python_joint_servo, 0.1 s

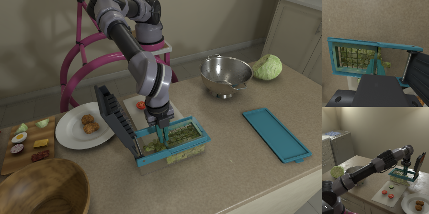R joints -49 -68 -123 64 -75 86 -16, 29 -805 1002, 8 0 -100, -100 0 -8, 8. Camera -109 -1206 1530, 24 70 -67, 93 -36 -5
arm.servo_j([-0.849, -1.183, -2.146, 1.116, -1.304, 1.500, -0.280])
arm.gripper.move(0.008)

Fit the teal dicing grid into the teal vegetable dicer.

arm.servo_j([-0.849, -1.185, -2.146, 1.116, -1.304, 1.499, -0.280])
arm.gripper.move(0.020)
